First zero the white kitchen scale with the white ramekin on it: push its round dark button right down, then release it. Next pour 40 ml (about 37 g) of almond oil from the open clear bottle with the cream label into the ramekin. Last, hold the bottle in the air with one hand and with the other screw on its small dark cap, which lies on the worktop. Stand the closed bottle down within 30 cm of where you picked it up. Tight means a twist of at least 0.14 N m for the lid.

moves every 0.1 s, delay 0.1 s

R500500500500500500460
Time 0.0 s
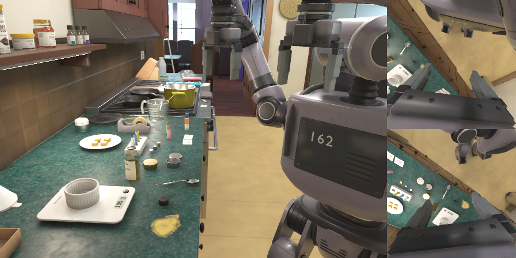C519 R521532458501600499568499426094e546506519 L560528402499600500567500426094e622497373

R497503499500502500460e495502500
R492507497500506500460e488504500
R482514494500513500500e479507498
R471523490500520500460e477506495
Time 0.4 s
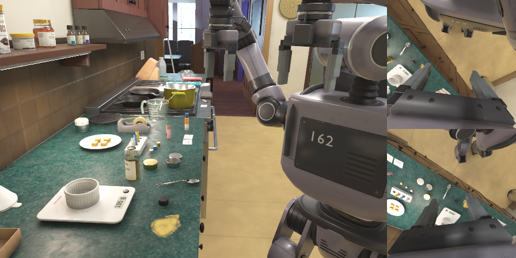C519 R519534457500600499563499422055e544507519 L560528402499600500567500426094e622497373

R463530487500526500460
R458534486500530501460e480501486
R456536485500532501467e476504484
R454537485500533501500e470508483
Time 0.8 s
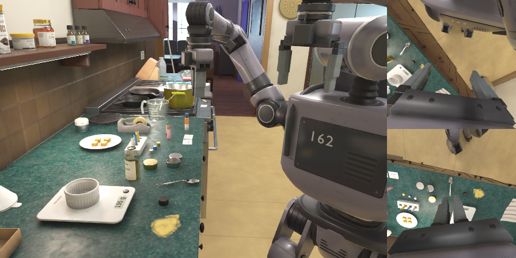C519 R503547451500600500527499404014e535508515 L560528402499600500567500426094e622497373

R454537485500532501500e470509481
R454537485500532501500e470510479
R455536484500532501500e470513477
R455536484500533501500e472512474
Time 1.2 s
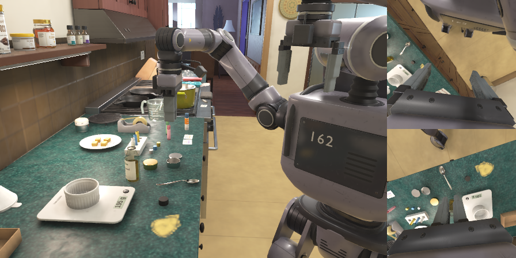C519 R484563444501600500479500402014e523512506 L560528402499600500567500426094e622497373

R455537485500534502500e473514473
R458537485500534502500e475517474
R463537487499536502500e476520477
R467537488499539502500e480519478
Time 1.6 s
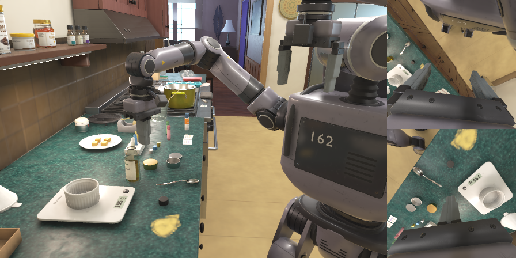C519 R466579437501600501434501424000e511518494 L560528402499600500567500426094e622497373

R473536490499539502500e482520481
R477534492500538501500e486517482
R483527494499532501500e490512485
R489518496499522501500
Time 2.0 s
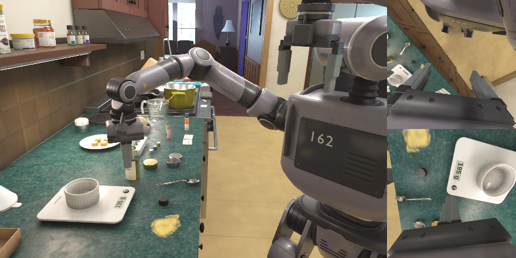C519 R454594432501600501404501472000e503527484 L560528402499600500567500426094e622497373

R494509497500512501500
R498503499500504501500
hold
hold
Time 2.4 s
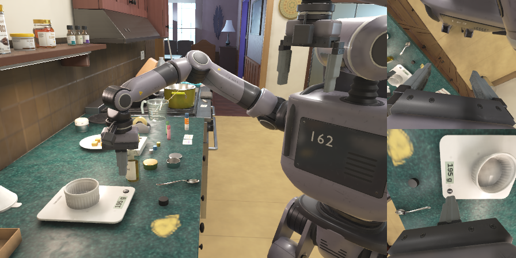C519 R452598431500600500401500487000e502529481 L560528402499600500567500426094e622497373

R500500500
R500505499
R501511499
R502519500
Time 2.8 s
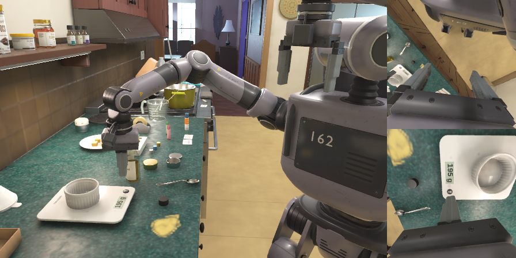C519 R452599431500600500401500487000e502529481 L560528402499600500567500426094e622497373

R502525500
R502525500
R502521499
R501516499
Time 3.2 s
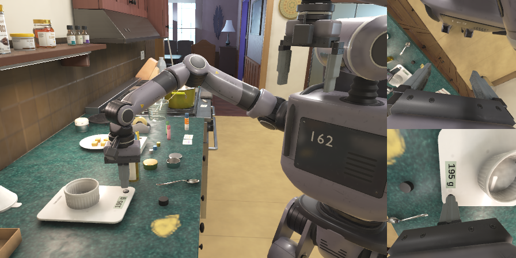C519 R453609431500600500401500487000e500531481 L560528402499600500567500426094e622497373

R500511500
R500509500
R500508500
hold
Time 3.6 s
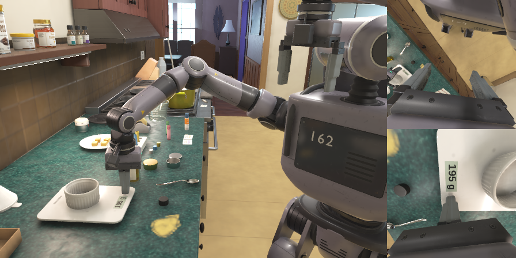C519 R453612431499600500401499487000e500533480 L560528402499600500567500426094e622497373

hold
hold
R500501500
R500493500
R500478500
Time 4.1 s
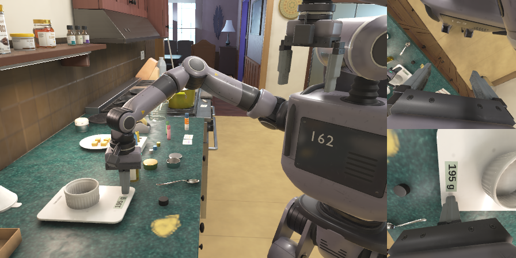C519 R453612431500600500401500487000e500533480 L560528402499600500567500426094e622497373

R500465500
R500459499
R500459499
R500459500e506490502
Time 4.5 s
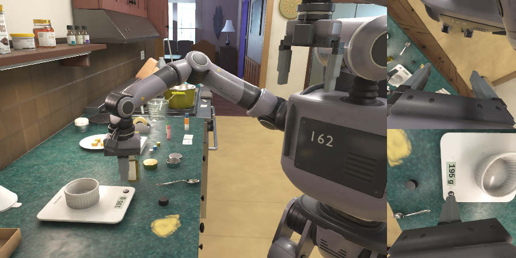C519 R453600431500600500401500487000e502529481 L560528402499600500567500426094e622497373

R500460500e503495503
R500461501500501500500e503495501
R501463502498502500540
R503468508493504501540
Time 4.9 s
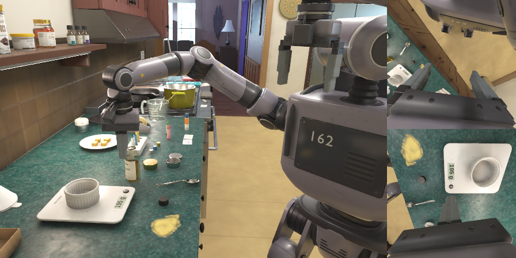C519 R453582431500600500401500487000e504525482 L560528402499600500567500426094e622497373

R504475517487507503540
R506485530479511505540
R507492538473514506540
R508496534473514505536
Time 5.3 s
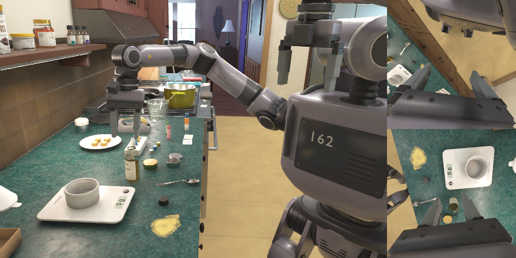C519 R455571439495598481400494498049e509524500 L560528402499600500567500426094e622497373

R507496529477512504500
R506496525480510503500e508576542
R506496522481509503500
R505497521483509503500e498590503
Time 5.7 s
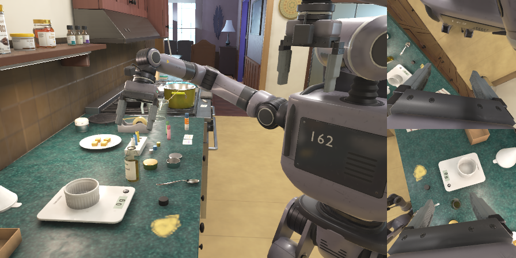C519 R458568452483584449402491519085e514550527 L560528402499600500567500426094e622497373

R504496521484509503500e502574494
R504498524483509503500e508562492
R504502527480510504500e515561490
R503509527479510504500
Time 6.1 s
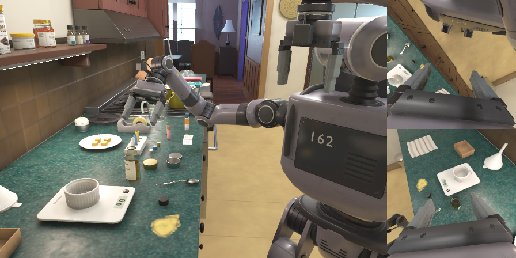C519 R460567461471566431406494533085e515584526 L560528402499600500567500426094e622497373

R501519520482508504500
R499528510485505505500
R497535501489503505500
R496540496491501504500
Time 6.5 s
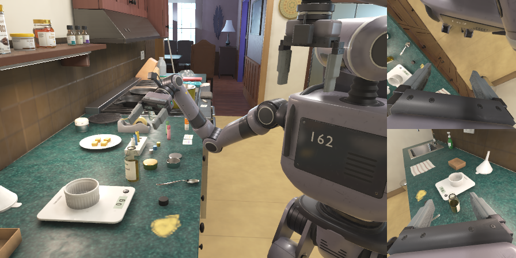C519 R460574469459542419411499545085e525608519 L560528402499600500567500426094e622497373

R496542493492500504500
R497538493493500504500
R498527495495500503500
R498517497497500502500
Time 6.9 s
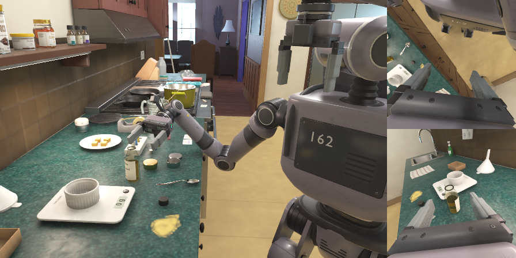C519 R458590467456529415411500546085e536623511 L560528402499600500567500426094e622497373

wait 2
R499501501
hold
R499502499
R497504495
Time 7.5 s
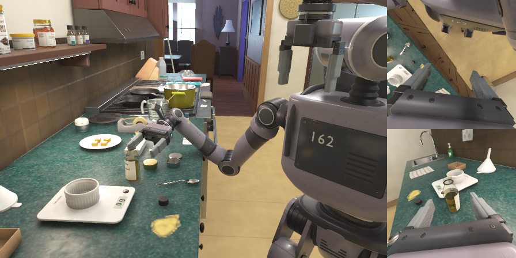C519 R458594466455526414411499546085e539625508 L561528402499600500567501426094e622497373

R494507488e497502492
R489510479e495503488
R485514472e493503487
R495504500500500499500
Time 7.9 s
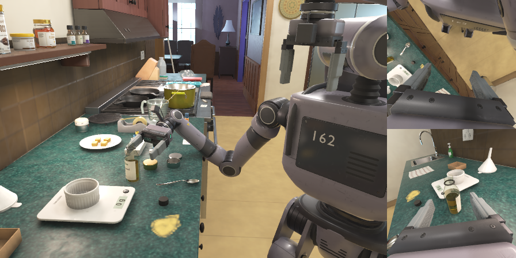C519 R458595463455526415412499547085e538626506 L562528403499600500567501426094e622497373

hold
hold
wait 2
R497503500
R500502500
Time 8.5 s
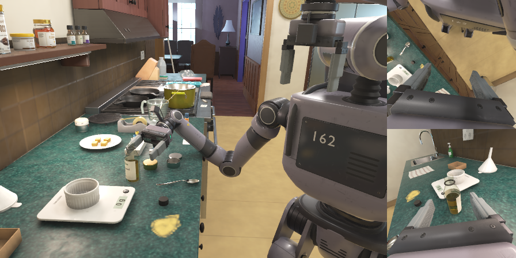C519 R458595463455526415412499547085e538626507 L562528402499600500567501426094e622497373

R502501500
R504500500
R503500501
hold
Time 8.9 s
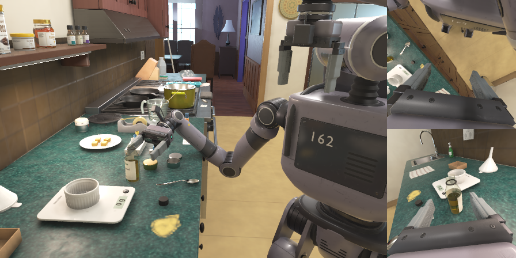C519 R459595463455526415412500547085e539626507 L560528402499600500567500426094e622497373

R501499499
hold
hold
R500500501e505495513
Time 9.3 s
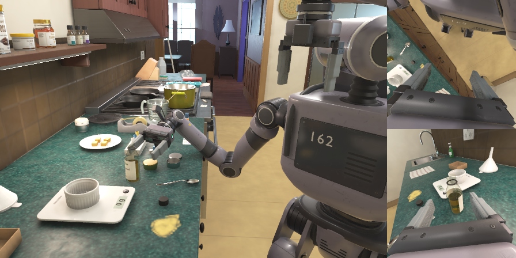C519 R459595463455526415412500547085e540626507 L560528402499600500567500426094e622497373

Re509489527
Re511485532
R500501500e511482532
Re510480530
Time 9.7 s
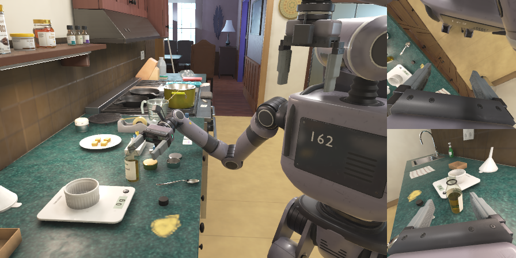C519 R459595463455526415412500547085e542622516 L560528402499600500567500426094e622497373

Re508479529
Re507477527
Re506476525
Re505475522
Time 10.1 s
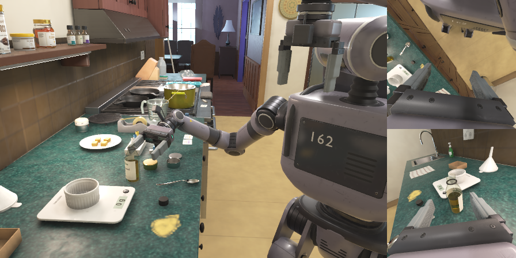C519 R459595463455526415412500547085e545613529 L560528402499600500567500426094e622497373

Re503483514
hold
R500501500
hold
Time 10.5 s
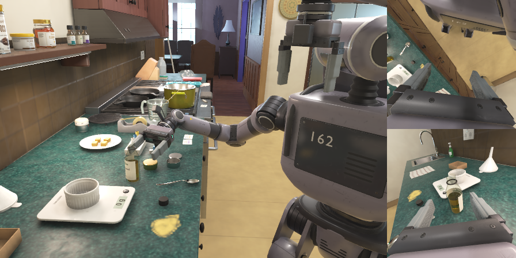C519 R459595463455526415412500547085e546606535 L560528402499600500567500426094e622497373

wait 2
L500498500
R500501500e502496500 L500495500e500495500
Re504493499 L500491500e500489500
Re505491497 L500487500e500485499
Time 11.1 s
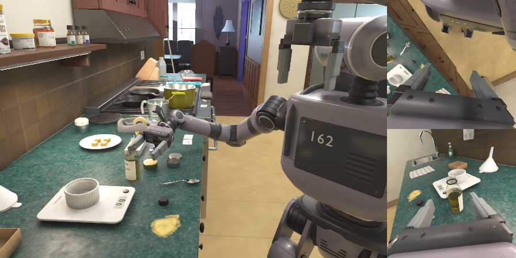C519 R459595463455526415412500547085e547605535 L560527402499600500567500426094e622496373

R501501500e505490496 L500484500e500483500
Re506489496 L500483500e500482500
Re505488496 L500482500e500481500
Re505488496 L500482500e500481500
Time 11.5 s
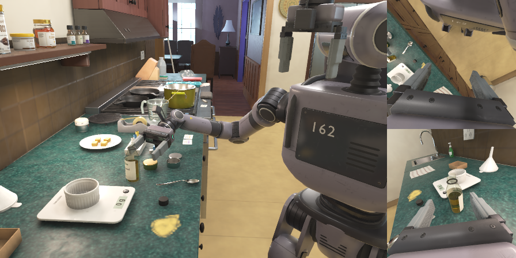C519 R459595463455526415412500547085e549601533 L560521402499600500567500426094e622489373

Re504489496 L500482500e500482500
Re504491496 L500485500e500485500
R500500501e503492497 L500488500e500488500
R500499500e502494498 L500492500e500492500
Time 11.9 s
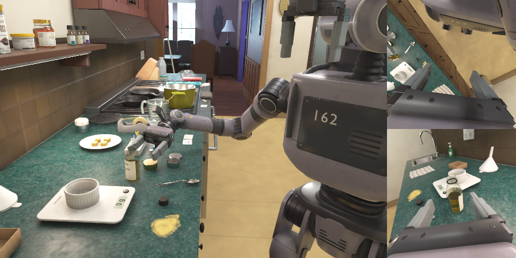C519 R459595463455526415412500547085e551596532 L560513402499600500567500426094e622482373

R500499500 L500496500e500496500
hold
hold
R496501498
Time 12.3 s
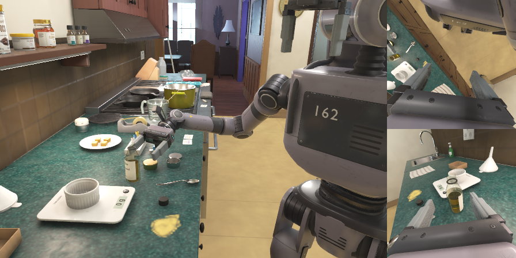C519 R459595463455526415412500547085e551595531 L560511402499600500567500426094e622479373

R492503494500499500500
R487507487
R484509481
R485509478
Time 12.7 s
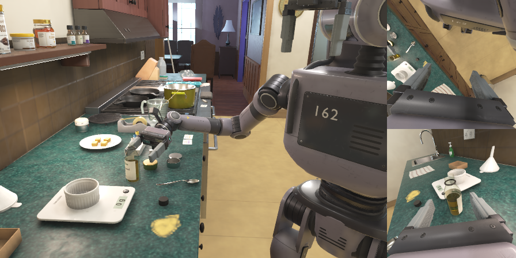C519 R456597460456526414411500546085e548595530 L560511402499600500567500426094e622479373

R488508479501500500500
R491505485
R494503490
hold
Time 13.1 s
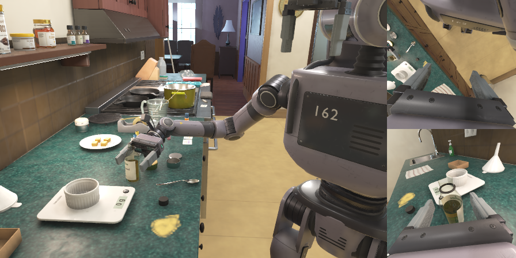C519 R450600451456526414411500546085e541595527 L560511402499600500567500426094e622479373

R499500499
R500500500
R500500500500500500460
R500500500500500500460
R500500500500500500460
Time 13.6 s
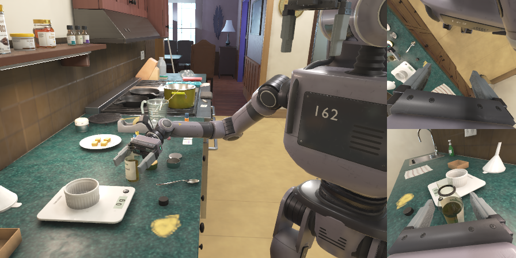C519 R450600450456526414411500546085e540595526 L560511402499600500567500426094e622479373

R500500500500500500460
R500500500500500500460
R500500500500500500490
R500500500500500500490
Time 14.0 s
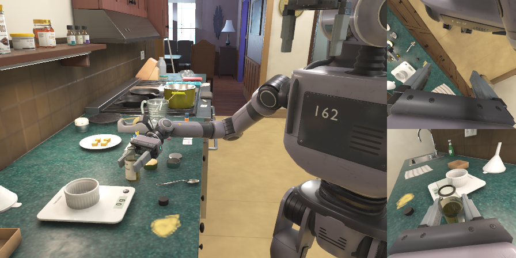C519 R450600450456526414411500546049e540595526 L560511402499600500567500426094e622479373

R500500500500500501490
hold
hold
hold
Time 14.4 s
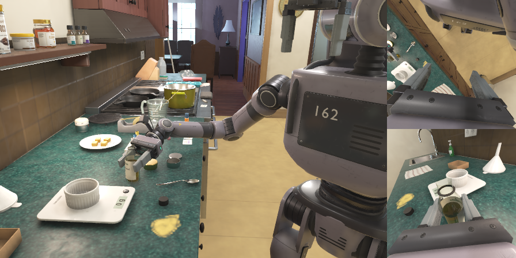C519 R450600450456526414411500546048e540596526 L560511402499600500567500426094e622479373

hold
hold
R500494500
R499487499500500499500
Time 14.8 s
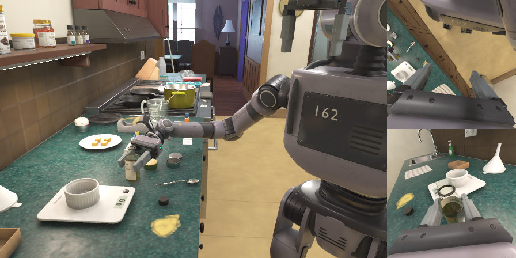C519 R450600450456526414411500546048e540596526 L560511402499600500567500426094e622479373

R499478494499499498500
R500473486497497495500
R500477471495495489500
R500484459493492484500
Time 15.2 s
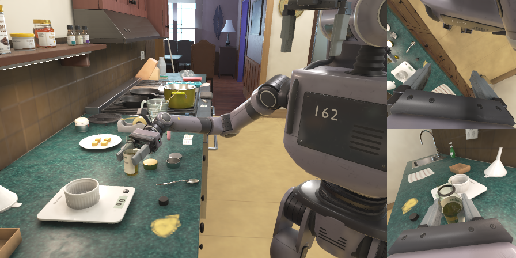C519 R450592447458526413410504544048e536592527 L560511402499600500567500426094e622479373

R500488457492492482500
R499490461492493481500
R498493467493494481500
R497496473493495480500
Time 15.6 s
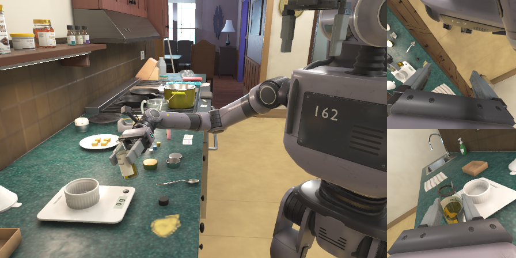C519 R450586429476526406410531531048e522586521 L560511402499600500567500426094e622479373

R497499478493496479500
R497501481493497479500
R496501485494498480500
R495502487494499480500
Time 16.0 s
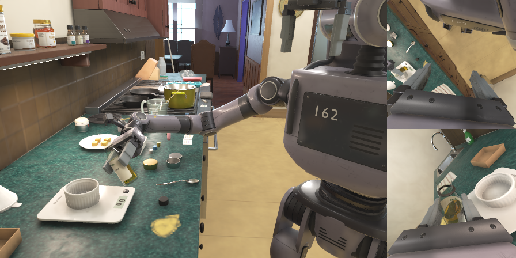C519 R449585419491522403423560521048e514586511 L560511402499600500567500426094e622479373

R495503488494499479500
R495503488494499479500
R494502488494499479500
R495503489495499480500
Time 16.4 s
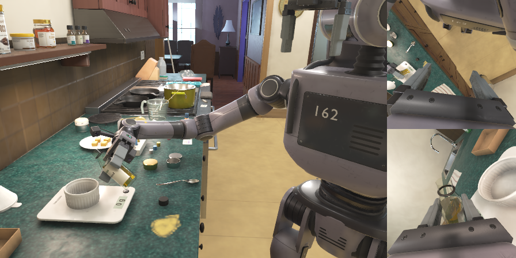C519 R447586413499515401445582513048e510587503 L560511402499600500567500426094e622479373

R496502490496499483500
R497501493497499487500
R498500496498500493500
R499500499499500498500
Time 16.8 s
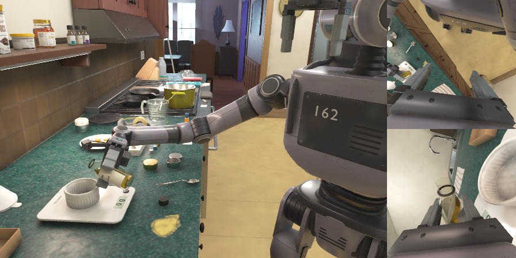C519 R446587409505509401467594507048e508587496 L560511402499600500567500426094e622479373

hold
hold
R500500500
hold
